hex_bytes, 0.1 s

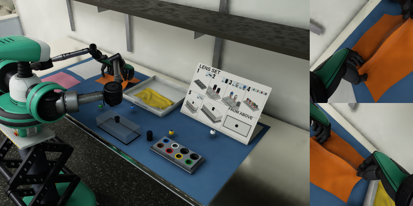R -195 846 1574, -1 100 6, 52 -5 85, 0, tips 15 37 126, 21 52 126, 4 51 126, -13 47 122, -28 49 109. L -342 886 1695, -11 99 -11, -77 -15 -62, 38, tips 15 -20 124, 21 -73 125, 4 -73 125, -13 -74 122, -28 -76 109. Base. Camera 906, 0 55 83, 100 0 0

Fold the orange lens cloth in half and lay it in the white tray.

800800800800800800FFF8008008008008008008008008008008008008008008008057F97F17738027FDA6880B7C080080081A8008008167F3800826800800833800800800800
